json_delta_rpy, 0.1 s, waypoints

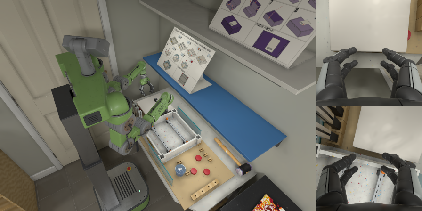R 473 92 113, -6 35 -94, 96 27 4, 60, tips 18 -38 146, 18 38 147, -18 38 147, -18 -38 146. L 530 393 97, 0 -36 -93, -100 0 0, 60, tips 18 38 147, 18 -38 147, -18 -38 147, -18 38 147. Base. Camera -67 -807 1240, 36 61 -70, 86 -51 0

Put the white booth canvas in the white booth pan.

{"right": {"position": {"x": 57.8, "y": 22.9, "z": -15.9}, "rotation": {"roll": -0.1, "pitch": 2.6, "yaw": -16.0}, "thumb": {"thumb_x": 0.0, "thumb_y": -0.1, "thumb_z": 0.0}, "index": {"index_x": 0.0, "index_y": -0.5, "index_z": 0.0}, "middle": {"middle_x": 0.0, "middle_y": 0.6, "middle_z": -0.1}, "ring": {"ring_x": 0.0, "ring_y": 0.5, "ring_z": 0.1}}, "left": {"position": {"x": 0.4, "y": 0.1, "z": -0.2}, "rotation": {"roll": -0.1, "pitch": 0.0, "yaw": 0.0}, "thumb": {"thumb_x": 0.0, "thumb_y": 0.2, "thumb_z": 0.0}, "index": {"index_x": 0.0, "index_y": -0.3, "index_z": 0.0}, "middle": {"middle_x": 0.0, "middle_y": 0.3, "middle_z": 0.3}, "ring": {"ring_x": 0.0, "ring_y": 0.3, "ring_z": 0.0}}, "base": {"forward": 0.1, "left": 0.0, "turn_left": 0.0}}
